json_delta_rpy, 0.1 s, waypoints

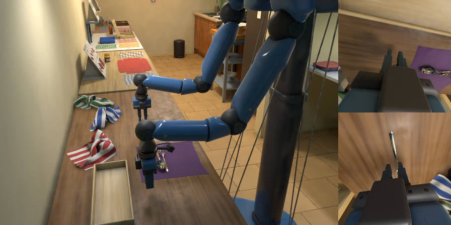R 513 -329 856, 0 0 -100, 100 -2 0, 20. L 557 220 857, 0 0 -100, -1 -100 0, 18. Base. Camera 647 1065 1540, -18 -89 -42, -98 21 -2

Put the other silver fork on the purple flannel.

{"right": {"position": {"x": 1.0, "y": -8.1, "z": -2.7}, "rotation": {"roll": -0.3, "pitch": 0.0, "yaw": 0.8}}, "left": {"position": {"x": -0.7, "y": 0.4, "z": 0.3}, "rotation": {"roll": 0.0, "pitch": -0.1, "yaw": 0.3}}, "base": {"forward": 0.6, "left": 0.1, "turn_left": 0.0}}
